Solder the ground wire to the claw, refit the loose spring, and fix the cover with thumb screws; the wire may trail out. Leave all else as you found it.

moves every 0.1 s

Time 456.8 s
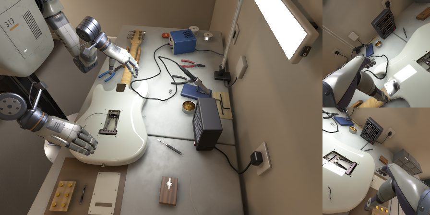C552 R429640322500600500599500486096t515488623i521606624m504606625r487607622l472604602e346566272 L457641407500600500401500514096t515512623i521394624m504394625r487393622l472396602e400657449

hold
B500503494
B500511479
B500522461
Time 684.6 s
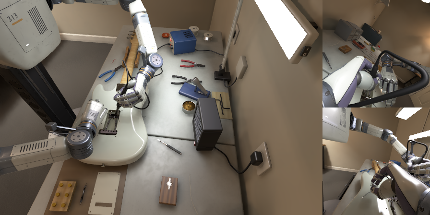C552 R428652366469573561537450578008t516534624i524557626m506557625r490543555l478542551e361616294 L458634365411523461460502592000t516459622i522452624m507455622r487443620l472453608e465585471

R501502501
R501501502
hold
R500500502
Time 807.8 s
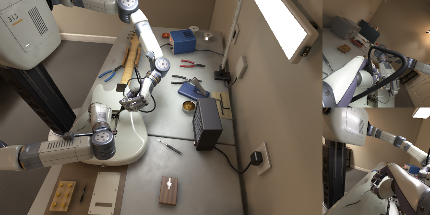C552 R429652359450572547509450586008t516534624i525557626m506557625r490543555l478542551e377619301 L463637363408523468468502595000t514451621i521450624m504451623r487441620l472453608e464596466

hold
hold
hold
hold
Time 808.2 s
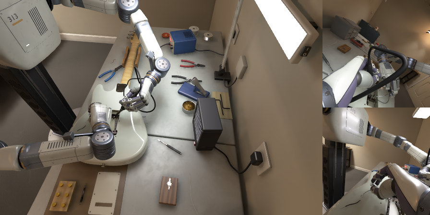C552 R429652359450572547509450586008t516534624i525557626m506557625r490543555l478542551e377619301 L463637363408523468468502595000t514451621i521450624m504451623r487441620l472453608e464596466

hold
hold
hold
hold
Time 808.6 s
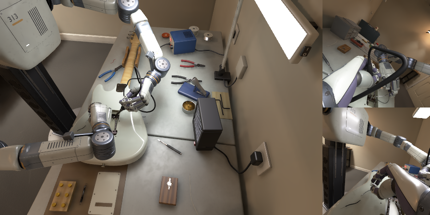C552 R429652359450572547509450586008t516534624i525557626m506557625r490543555l478542551e377619301 L463637363408523468468502595000t514451621i521450624m504451623r487441620l472453608e464596466

hold
hold
hold
hold
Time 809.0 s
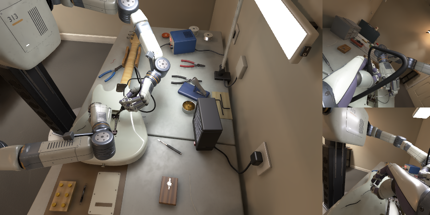C552 R429652359450572547509450586008t516534624i525557626m506557625r490543555l478542551e377619301 L463637363408523468468502595000t514451621i521450624m504451623r487441620l472453608e464596466

hold
R501500500e502496499
hold
R501500501
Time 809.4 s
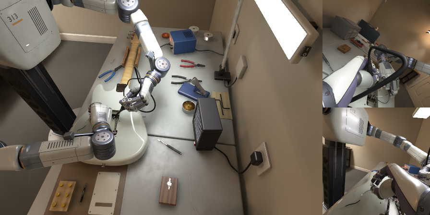C552 R430652359450572547509450586008t516534624i525557626m506557625r490543555l478542551e377618300 L463637363408523468468502595000t514451621i521450624m504451623r487441620l472453608e464596466

R501500501
hold
R501500501
hold
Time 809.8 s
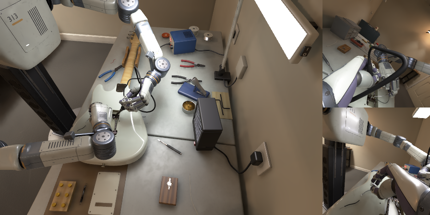C552 R430652360450572547509450586008t516534624i525557626m506557625r490543555l478542551e378619301 L463637363408523468468502595000t514451621i521450624m504451623r487441620l472453608e464596466

hold
hold
hold
hold
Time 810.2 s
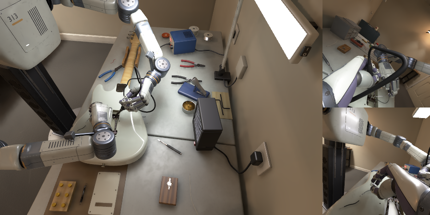C552 R430652360450572547509450586008t516534624i525557626m506557625r490543555l478542551e378619301 L463637363408523468468502595000t514451621i521450624m504451623r487441620l472453608e464596466

Lr501507497
hold
hold
hold
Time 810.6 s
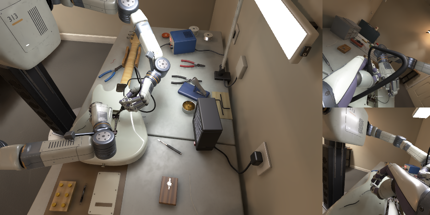C552 R430652360450572547509450586008t516534624i525557626m506557625r490543555l478542551e378619301 L463637363408523468468502595000t514451621i521450624m504451623r487441620l472453608e464596466

hold
hold
hold
hold
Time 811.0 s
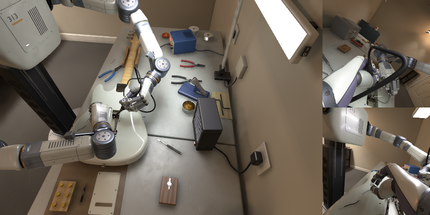C552 R430652360450572547509450586008t516534624i525557626m506557625r490543555l478542551e378619301 L463637363408523468468502595000t514451621i521450624m504451623r487441620l472453608e464596466

hold
R499500500
R499499500
R498499500
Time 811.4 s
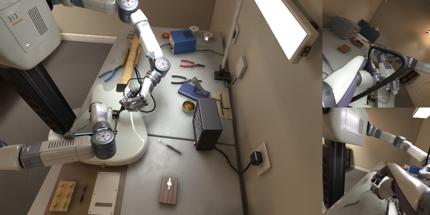C552 R430652360450572547509450586008t516534624i525557626m506557625r490543555l478542551e378619301 L463637363408523468468502595000t514451621i521450624m504451623r487441620l472453608e464596466

R498499500
R498499500
hold
R499500501
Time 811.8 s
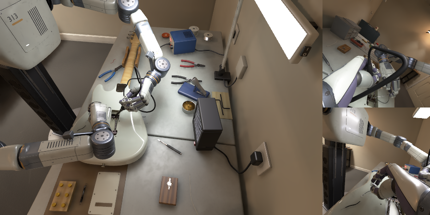C552 R429652360450572547509450586008t516534624i525557626m506557625r490543555l478542551e377618300 L463637363408523468468502595000t514451621i521450624m504451623r487441620l472453608e464596466

hold
hold
hold
hold
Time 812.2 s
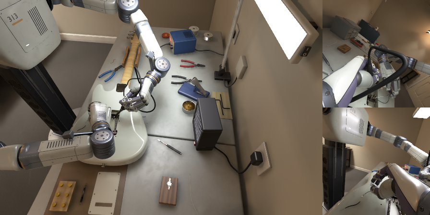C552 R429652360450572547509450586008t516534624i525557626m506557625r490543555l478542551e377619300 L463637363408523468468502595000t514451621i521450624m504451623r487441620l472453608e464596466

Rt500512497
hold
hold
hold
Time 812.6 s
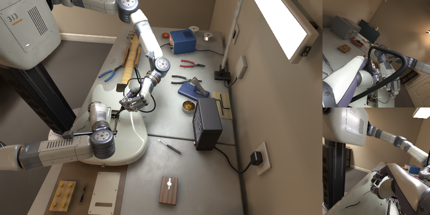C552 R429652360450572547509450586008t516534625i525557626m506557625r490543555l478542551e377619300 L463637363408523468468502595000t514451621i521450624m504451623r487441620l472453608e464596466

hold
hold
hold
R500500501
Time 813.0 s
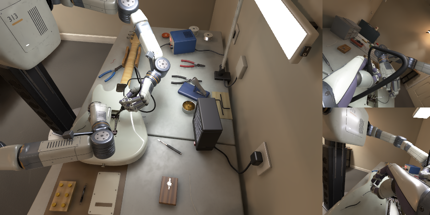C552 R429652360450572547509450586008t516534625i525557626m506557625r490543555l478542551e377619300 L463637363408523468468502595000t514451621i521450624m504451623r487441620l472453608e464596466

hold
hold
hold
hold
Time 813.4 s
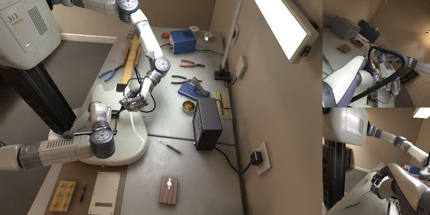C552 R429652360450572547509450586008t516534625i525557626m506557625r490543555l478542551e377619300 L463637363408523468468502595000t514451621i521450624m504451623r487441620l472453608e464596466

hold
hold
R500500499
R501500498
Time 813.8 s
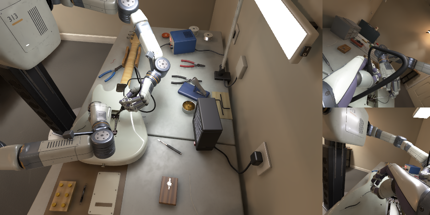C552 R429652360450572547509450586008t516534625i525557626m506557625r490543555l478542551e377619300 L463637363408523468468502595000t514451621i521450624m504451623r487441620l472453608e464596466

hold
R501500498
hold
hold
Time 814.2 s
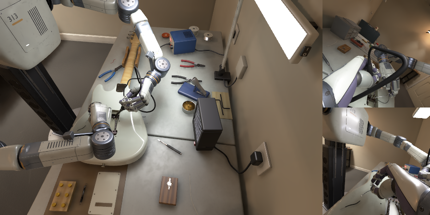C552 R429652360450572548509450586008t515534625i525557626m506557625r490543555l478542551e377619300 L463637363408523468468502595000t514451621i521450624m504451623r487441620l472453608e464596466

hold
Ll502500500
hold
hold
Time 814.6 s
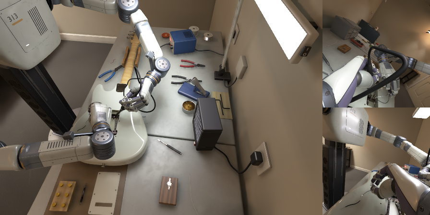C552 R429652360450572547509450586008t515534625i525557626m506557625r490543555l478542551e377619300 L463637363408523468468502595000t514451621i521450624m504451623r487441620l472453608e464596466

hold
Rt502512496m499495498
hold
hold
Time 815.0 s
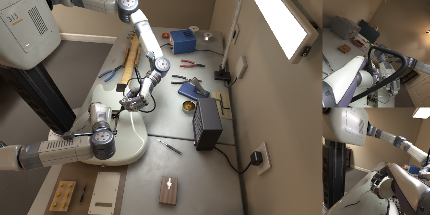C552 R429652360450572547509450586008t516534624i525557626m506557625r490543555l478542551e377619300 L463637363408523468468502595000t514451621i521450624m504451623r487441620l472453608e464596466

hold
hold
hold
R499498500
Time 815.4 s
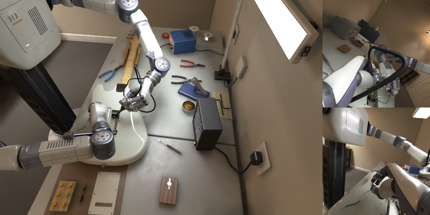C552 R429652360450572547509450586008t516534624i525557626m506557625r490543555l478542551e377619300 L463637363408523468468502595000t514451621i521450624m504451623r487441620l472453608e464596466

R498496500
R497494500
R496493499 Ll501501500
R493491497
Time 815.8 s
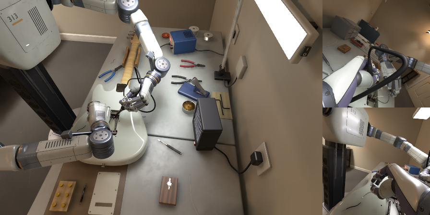C552 R428650360450572547509450586008t516534624i525557626m506557625r490543555l478542551e376618300 L463637363408523468468502595000t514451621i521450624m504451623r487441620l472453608e464596466

R490489495 Ll501500500
R489488493
R489488490
R490489489
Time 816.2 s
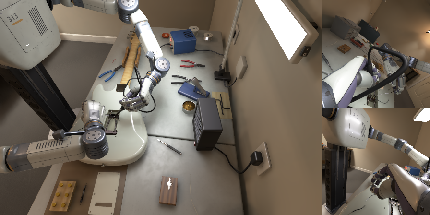C552 R425646357450572547509450586008t516534624i525557626m506557625r490543555l478542551e372616297 L463637363408523468468502595000t514451621i521450624m504451623r487441620l472453608e464596466

R491491489
R494494493
hold
hold
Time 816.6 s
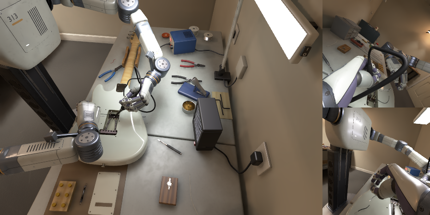C552 R422643354450572548509450586008t516534624i525557626m506557625r490543555l478542551e369614295 L463637363408523468468502595000t514451621i521450624m504451623r487441620l472453608e464596466

hold
hold
L501500499
hold
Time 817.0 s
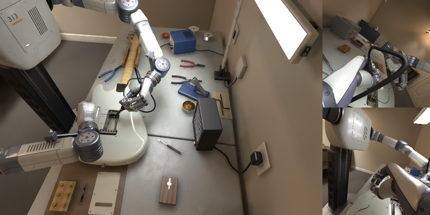C552 R422643354450572548509450586008t516534624i525557626m506557625r490543555l478542551e369614295 L463637363408523468468502595000t514451621i521450624m504451623r487441620l472453608e464596466

L502499499
L501498499
L502496500
L502493500
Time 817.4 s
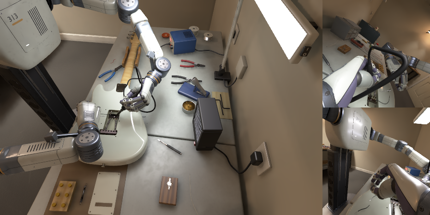C552 R422643354450572547509450586008t516534624i525557626m506557625r490543555l478542551e369614295 L464637363408523468468502595000t514451621i521450624m504451623r487441620l472453608e464596466

L504490500
L505488500
L505489500
L504492500
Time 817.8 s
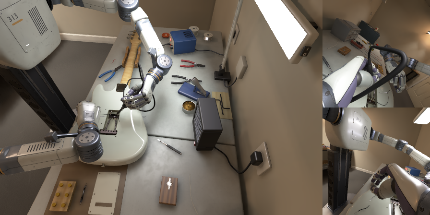C552 R422643354450572548509450586008t516534624i525557626m506557625r490543555l478542551e369614295 L465633363408523468468502595000t514451621i521450624m504451623r487441620l472453608e464594466

L502496500
hold
hold
hold
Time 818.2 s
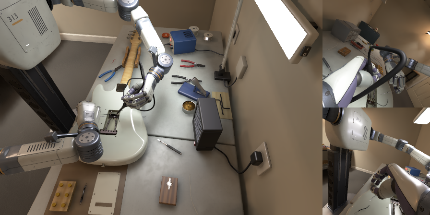C552 R422643354450572548509450586008t516534624i525557626m506557625r490543555l478542551e369614295 L466632363408523468468502595000t514451621i521450624m504451623r487441620l472453608e464593466

hold
hold
hold
hold
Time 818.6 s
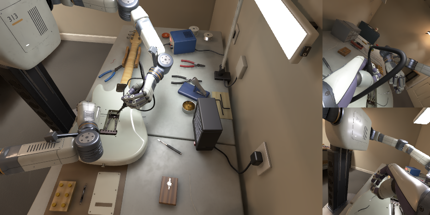C552 R422643354450572548509450586008t516534624i525557626m506557625r490543555l478542551e369614295 L466632363408523468468502595000t514451621i521450624m504451623r487441620l472453608e464593466

hold
Rt500512496i498493498m500495498
hold
hold
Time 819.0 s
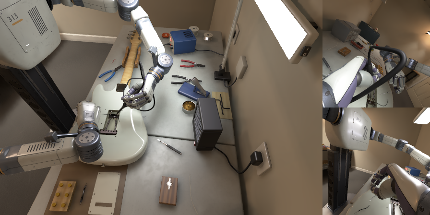C552 R422643354450572548509450586008t515534624i524557626m506557626r490543555l478542551e369614295 L466632363408523468468502595000t514451621i521450624m504451623r487441620l472453608e464593466

hold
hold
hold
hold
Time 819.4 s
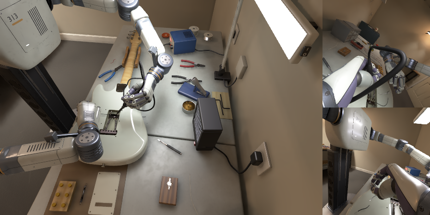C552 R422643354450572548509450586008t515534624i524557626m506557626r490543555l478542551e369614295 L466632363408523468468502595000t514451621i521450624m504451623r487441620l472453608e464593466

hold
Ll502500500
hold
hold
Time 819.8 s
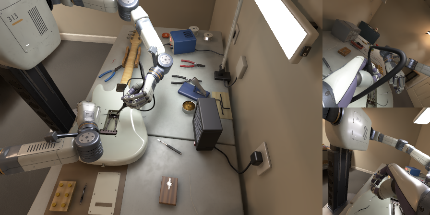C552 R422643354450572548509450586008t515534624i524557626m506557626r490543555l478542551e369614295 L466632363408523468468502595000t514451621i521450624m504451623r487441620l472453608e464593466

hold
hold
hold
Rt502512496
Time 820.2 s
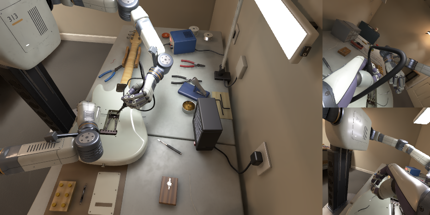C552 R422643354450572547509450586008t515534624i524557626m506557626r490543555l478542551e369614295 L466632363408523468468502595000t514451621i521450624m504451623r487441620l472453608e464593466

hold
hold
hold
hold
